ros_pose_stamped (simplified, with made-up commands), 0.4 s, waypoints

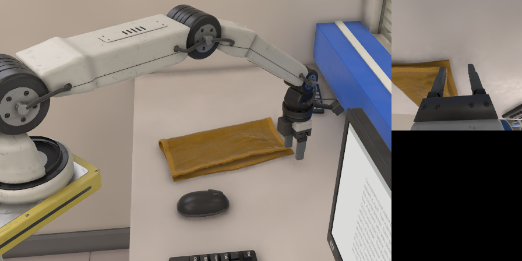R 705 -121 31, 0 0 -100, -49 -87 0, 43. Camera -187 -602 758, 62 55 -56, 65 -76 -3
pose: {position: {x: 0.7049, y: -0.1208, z: 0.0308}, orientation: {x: -0.968, y: 0.251, z: -0.002, w: 0.001}}
gripper: {position: 0.0425}

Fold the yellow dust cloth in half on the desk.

pose: {position: {x: 0.6897, y: -0.1115, z: 0.0867}, orientation: {x: -0.968, y: 0.251, z: -0.002, w: 0.001}}
gripper: {position: 0.0680}
